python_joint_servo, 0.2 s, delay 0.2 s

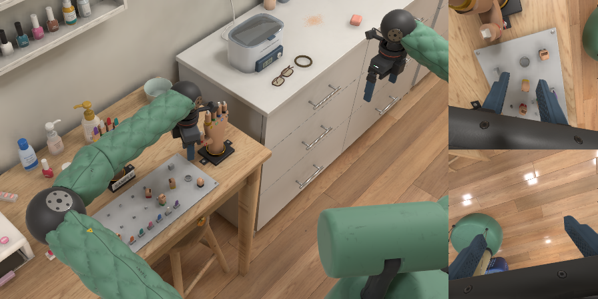R joints -66 83 95 120 102 -116 25, 463 -630 267, 0 0 -100, 0 -100 0, 110. L joints 106 13 -103 91 105 -81 -39, 754 -147 123, 0 0 -100, -91 41 0, 39. Torso joints 483. Base. Camera -106 528 1313, 49 -47 -74, -68 -73 1
right.servo_j([-1.150, 1.440, 1.655, 2.098, 1.785, -2.023, 0.443])
right.gripper.move(0.110)
left.servo_j([1.853, 0.226, -1.792, 1.593, 1.840, -1.408, -0.683])
left.gripper.move(0.039)
torso.move(0.483)
base.move(0.000, 0.000, 0.000)

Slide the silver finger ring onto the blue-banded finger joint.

left.servo_j([1.786, 0.230, -1.843, 1.615, 1.769, -1.339, -0.698])
